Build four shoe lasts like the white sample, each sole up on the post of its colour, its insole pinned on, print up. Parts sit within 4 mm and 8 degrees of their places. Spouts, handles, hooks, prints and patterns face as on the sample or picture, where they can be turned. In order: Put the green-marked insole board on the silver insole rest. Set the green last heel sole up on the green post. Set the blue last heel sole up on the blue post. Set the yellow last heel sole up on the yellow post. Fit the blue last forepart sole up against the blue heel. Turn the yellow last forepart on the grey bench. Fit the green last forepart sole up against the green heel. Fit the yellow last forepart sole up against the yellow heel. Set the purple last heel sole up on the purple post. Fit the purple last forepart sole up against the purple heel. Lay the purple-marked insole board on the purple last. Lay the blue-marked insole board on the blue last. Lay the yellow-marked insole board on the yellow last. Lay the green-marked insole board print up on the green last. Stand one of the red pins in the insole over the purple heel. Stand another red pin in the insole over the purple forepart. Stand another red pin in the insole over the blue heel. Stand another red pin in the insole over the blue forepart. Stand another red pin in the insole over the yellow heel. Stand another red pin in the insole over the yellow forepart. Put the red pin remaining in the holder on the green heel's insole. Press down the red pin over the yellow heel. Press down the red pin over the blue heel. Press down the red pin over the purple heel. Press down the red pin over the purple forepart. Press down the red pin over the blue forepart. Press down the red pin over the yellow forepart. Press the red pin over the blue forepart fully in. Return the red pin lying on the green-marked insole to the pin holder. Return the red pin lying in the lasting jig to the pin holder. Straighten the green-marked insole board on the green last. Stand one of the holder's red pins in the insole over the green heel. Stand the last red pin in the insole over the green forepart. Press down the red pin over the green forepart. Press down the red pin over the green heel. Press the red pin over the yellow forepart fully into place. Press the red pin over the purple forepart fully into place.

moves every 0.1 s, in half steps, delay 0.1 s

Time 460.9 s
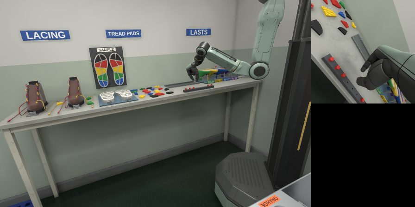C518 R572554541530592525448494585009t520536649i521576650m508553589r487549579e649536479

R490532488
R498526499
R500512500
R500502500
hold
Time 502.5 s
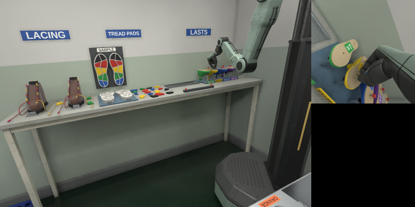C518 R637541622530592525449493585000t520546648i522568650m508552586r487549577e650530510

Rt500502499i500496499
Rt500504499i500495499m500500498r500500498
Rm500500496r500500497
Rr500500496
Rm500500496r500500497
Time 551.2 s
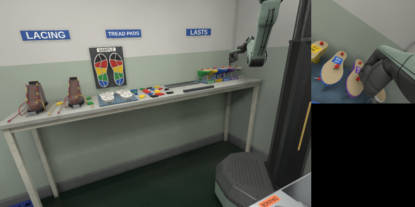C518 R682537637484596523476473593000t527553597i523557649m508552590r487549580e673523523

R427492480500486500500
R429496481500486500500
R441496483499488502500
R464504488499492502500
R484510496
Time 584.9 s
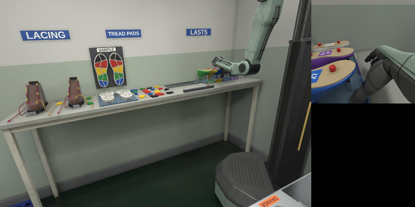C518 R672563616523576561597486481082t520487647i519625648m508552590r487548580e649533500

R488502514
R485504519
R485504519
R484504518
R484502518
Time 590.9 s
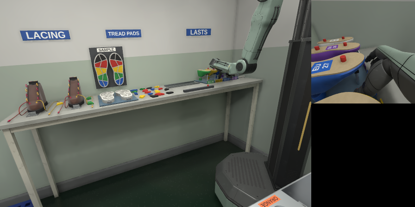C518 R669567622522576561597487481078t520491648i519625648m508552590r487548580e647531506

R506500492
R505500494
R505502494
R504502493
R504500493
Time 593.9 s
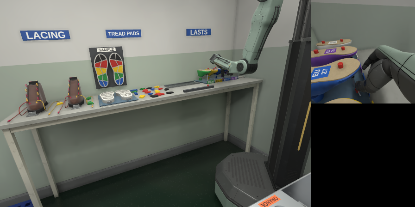C518 R667561618520580557598489482027t519524649i520588650m508552590r487548580e647532504

R495500497t501504499i501494499m500500498r500500498
R496500498499500502500t500502500i500499500m499500500r499500500
Rt500502500i500498500m499500500r499500500
Rt500505499i500495499m500500497r500500498
Rt500501500i500501500m500500501r501500501
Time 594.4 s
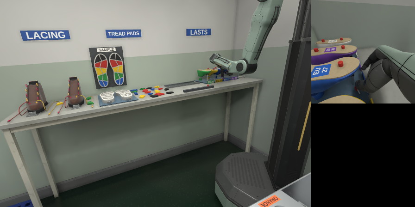C518 R666561617519581556598490482023t520526648i520584650m507552589r486548579e647532505

Rt500499500i499503500
Rr500500502
hold
R498498499
R494498499496498503500
R488498498494498503500
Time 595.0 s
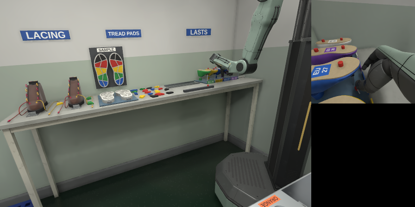C518 R666561617519581556598490482023t520527648i520586650m508552590r487548580e647532505

R484496496492500507500
R479496493491500509500
R480496494492500507500
R486498497493500505500
R494498499
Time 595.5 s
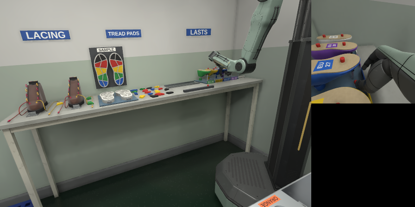C518 R661560616513585550598494483023t520527648i520586650m508552590r487548580e646531507

hold
hold
Rt500503500i500498500
Rt500507500i501494500
Rt500510500i501491500
Rt500503500i500496500
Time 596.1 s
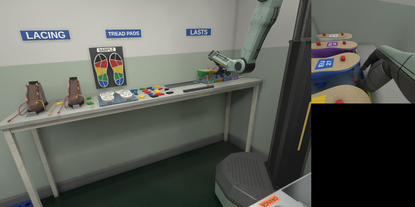C518 R661560615512586549598495483020t520529648i520584650m508552590r487548580e646531508

Rt500503500i500496500
Rt500499500i500499500
Rt500504499i500495499m500500497r500500497
Rt500501500i500498500m500501500r500500499
Ri500499500
Rt500503499i500497499m500500499r500500499
Rt500501500i500499500m500500501r500500501
Rt500501500i500499500m500499500
Rt500503500i500497500m500500497r500500498
Rt500499501i500501501m500500501r500500501
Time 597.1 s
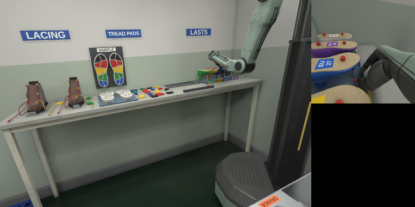C518 R661560615512586549598495483006t520538648i521574649m508552588r487548579e646531508

Rt499500500i500499500m500500501r500500501
Rt500498501i500502501m500500503
R499500502497502501500t500499500i500501500
R500502504494506503500
R498504508491510504500
R498504512486514506500
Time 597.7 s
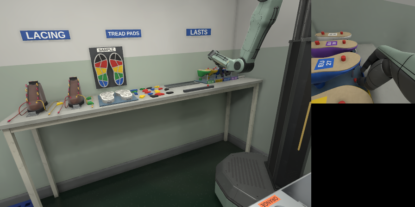C518 R661560616512588546598496480008t520537648i521575650m508552590r487548580e645530510

R497506514483518507500
R497506514483520507500
R498506512485518508500
R499506511486516506500
R499510511488514505500
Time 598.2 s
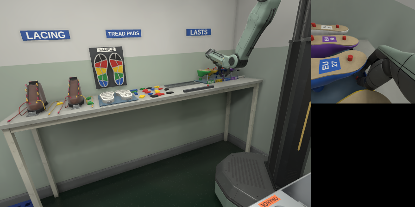C518 R660562619513594532594499466008t520537648i521575650m508552590r487548580e643524525

R497514510491512504500
R499514506494508503500
R500510504496504503500
R499508502497502501500
R500508500
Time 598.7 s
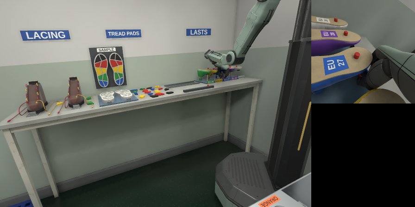C518 R660566621512597523590499457008t520536648i521575650m508552590r487548580e642518533

R501508498
R501508498
hold
hold
hold
R500502500
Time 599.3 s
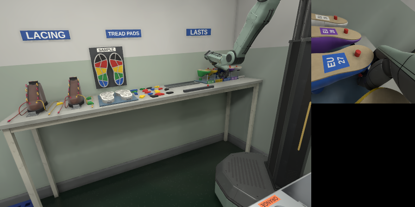C518 R660568620512597522590498457008t520536648i521575650m508552590r487548580e642518533

R500504500
R500504500
R500504500
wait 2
R502504501501500503500
R502504501502500505500t500500501i500499500
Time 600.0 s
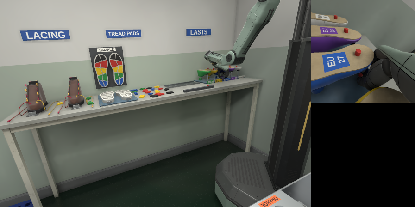C518 R660568620512597523590499457008t520537648i521575650m508552590r487548580e642518533

R503502499503500506500t500503500i500495500
Rt500504500
R500504500501500503500t500505500i500495500
Rt500504500i501495500
Rt500504500i501495500
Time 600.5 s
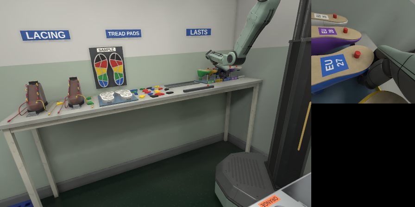C518 R660568620508597525590503457002t519541648i521571650m508552590r487548580e643519532

Rt500504500i501494500
Rt500502499i500497499m500500499
R499504502i500497498m500500497r500500498
Rm500500496r500500497
Rt501503499m500500496r500500496
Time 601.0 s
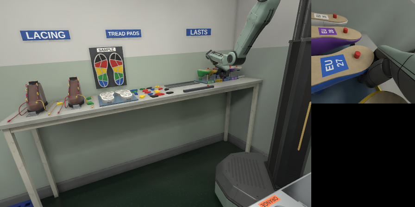C518 R660568620508597525590503457000t519543649i522568651m508552589r487548579e643519532

Rm500500497r500501497
hold
hold
R498502499503494499500
R497502496505488498500
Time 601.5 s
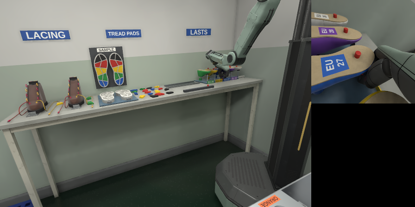C518 R660568621508597525590503458000t519542648i522568650m508552585r487549575e643519532

R497502494507484499500
R497502494508480497500
R499502493508478497500
R499502493508478497500
R498502495508480497500
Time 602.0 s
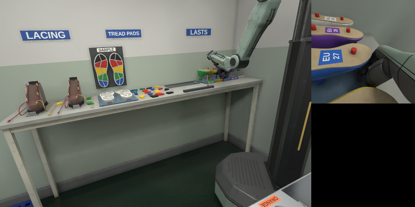C518 R659568620505594532597504474000t520542648i522568650m508552585r487549575e644525523

R498502495507478499500
R498502495507478499500
R500502496507478499500
R500502496507478499500
R500502496506478501500
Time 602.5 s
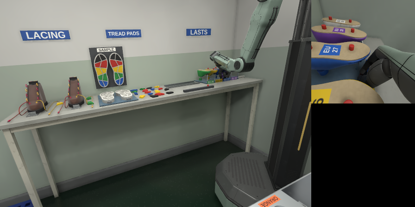C518 R659568619499592538600504493000t520543648i522567650m508552584r487549575e647529512

R499502497504480500500
R499502497504486500500
R498502499503492499500
hold
hold
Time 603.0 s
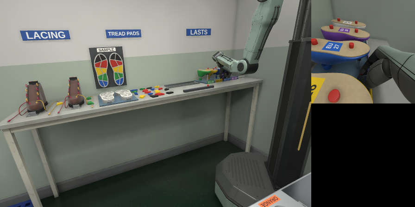C518 R658568618493591542600504509000t520543648i522567650m508552584r487549575e649532505

R498502499502494501500
R497502496502488501500
R497502496502484501500
R496502495502480501500
R496502495504478502500
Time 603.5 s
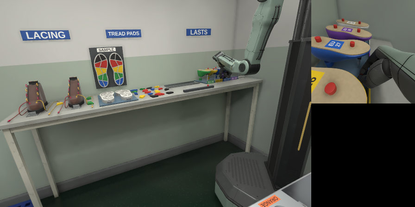C518 R657568618488590542598504518000t520543648i522567650m508552584r487549575e650533502

R496502495504480502500
R489502494500484500500
R483502493498488499500
R481502493498492499500
R481500493498496499500
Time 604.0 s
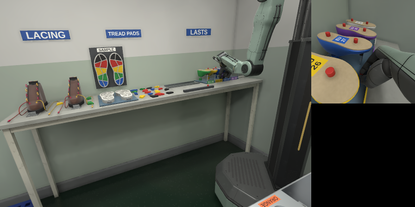C518 R654568616482590540594504533000t520543648i522567650m508552584r487549575e651534496

R480500492498498499500
R480502492498498499500
R479502493498498499500
R479500493
R480502492t499502500m500500499r500500499
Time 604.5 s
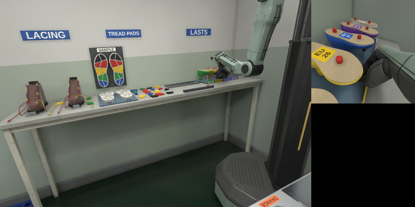C518 R649568614482591538593504535000t520543648i522567650m508552584r487549575e650534495

R480502492497500501500
R479502493
R479502493
R480502492
R480502492
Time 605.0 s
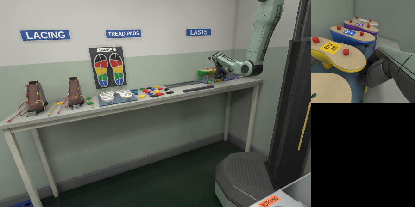C518 R643568611482591537593504535000t520543649i522567650m508553584r487549574e650534495

R479502493498500499500
R479502493
R481502493
R483502493
R490502497
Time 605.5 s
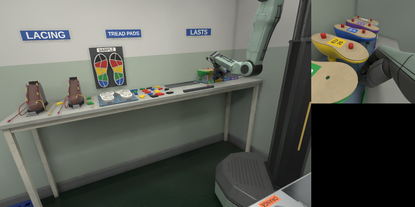C518 R638568609482591537594504535000t520543649i522567650m508553584r487549574e649534494

hold
hold
R492502498
R483502493
R475502491
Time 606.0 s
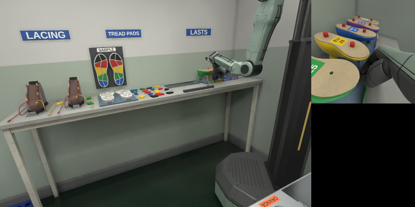C518 R636568609482591537593504535000t520543649i522567650m508553584r487549574e648534494

R473502491
R473502491
R473502491
R473502491498498499500
R471502491
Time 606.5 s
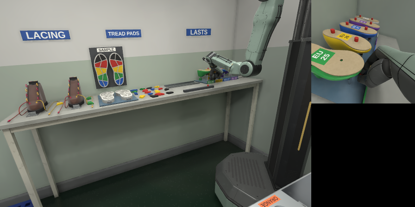C518 R630568606482591537594504535000t519543649i522567650m508553584r487549574e647534494

R472502492498500499500
R473502491496500500500
R473502491496500500500
R472502490496500498500
R473502491496500498500
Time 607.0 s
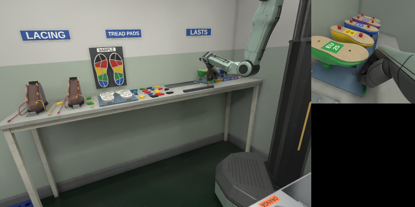C518 R622568603483592535593504536000t519543649i522568650m508553584r487549574e645534495

R472502492496498500500
R472502492496498500500
R473502491496500498500t500503499
R475502491496500498500
R479502493
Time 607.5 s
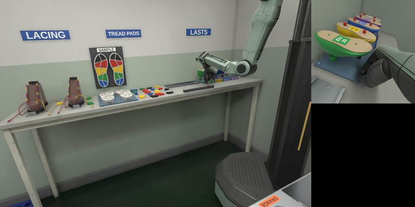C518 R614568600485594532593503536000t519543648i522568650m508553584r487549574e642533497

R486502497
hold
R500502500
hold
hold
R498502499
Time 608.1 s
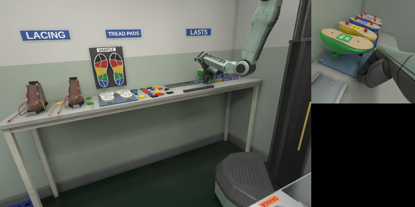C518 R612568599484594531593504536000t519543648i522568650m508553584r487549574e641533497

R496502500t500502500i500499500
R496502500t500501500
R496502500t500500499i500500499
Rt500499500i500500499
Rt500499500i500501500
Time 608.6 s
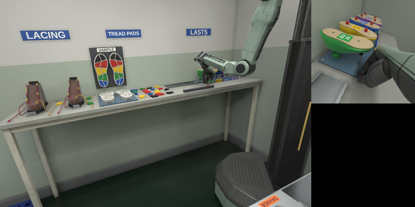C518 R611568599484594531593504536000t519542649i522568650m508553584r487549574e641533497

R500500500t500499500i500502500
Rt500497500i499504501
Ri499505501
R500500500498500499500
R500500500498500495500i499505500
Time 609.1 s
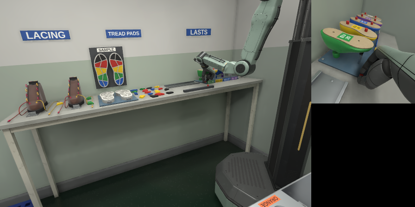C518 R611568599484594531593504536003t519539649i521570650m508553584r487549574e640533497

R497502501498500490500
R495502502496500487500
R496502500495500484500
R496502500496500482500
R496502500498500483500
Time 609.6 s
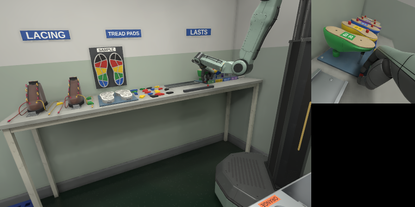C518 R611569599494596528593495536006t519538649i521574649m508553584r487549574e637532500

R496500500497500485500i500500501
R495500502495500484500m500500502r500500501
R495502502496502482500i500499500m500500503r500499503
R496502500498502483500r500499504
R496502500498502483500m500500503r500499504
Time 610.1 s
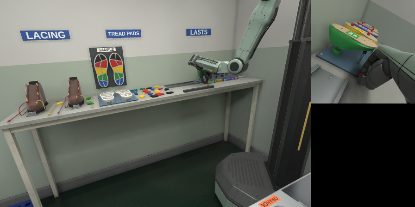C518 R610569599508597525592483536006t519538649i521575650m508552585r487549574e632530504

R496502500496502482500m500500503
R495500502497502485500i500501500
R497502501497500489500r500500501
R498502499498500495500
hold
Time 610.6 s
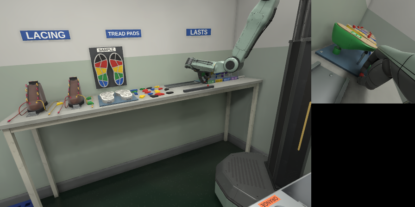C518 R610569599525595521588469536006t519538649i521574650m508552589r487548579e627527508

hold
Rt500499500
Rt500501500i500499500
Rt500504500i500496500
R502500501
Rt500504500i501496500
Rt500504500i501495500
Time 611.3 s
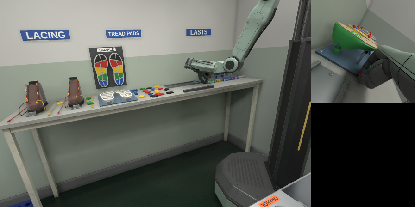C518 R610569599525594521588469535001t520542648i521572650m508552589r487548580e627527508

Rt500502499i500497499r500500499
Rm500500497r500501497
Rr500500497
Rt500503499m500500496r500500497
Rm500500497r500500498
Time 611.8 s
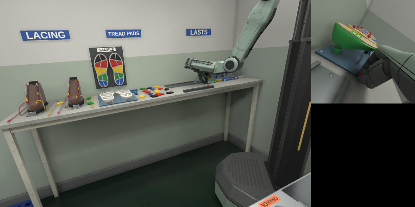C518 R610569599525594521588469535000t520542648i521570650m508553587r487549577e627527508

R500502500
hold
R501502498
R501502498499500502500
hold
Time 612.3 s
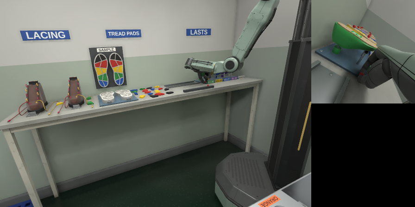C518 R610570599525594521588469535000t520543648i521571650m508553584r487549575e627527508

hold
hold
hold
hold
hold
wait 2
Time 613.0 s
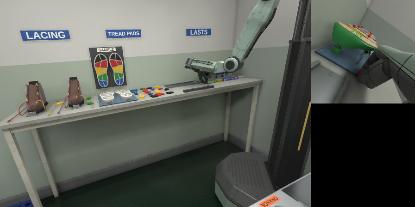C518 R610570599524595521588469536000t520543648i521571650m508553584r487549575e627527508

R500500500
R501496498
R501494498
R498494499
R498494499
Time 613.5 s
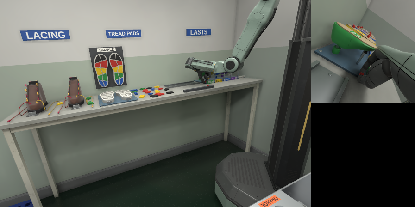C518 R610569599524595521588469536000t520543648i521571650m508553584r487549575e628528507

R498494499
hold
hold
hold
R502496496504500505500
R505494496511500510500
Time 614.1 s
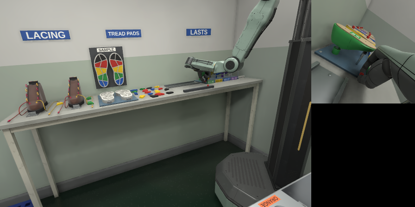C518 R610568598524595521588469536000t520543648i521571650m508553584r487549575e627528507

R510492494515498515500
R513490493516498517500
R512490495518498518500
R510492494520500517500
R510494494524500519500
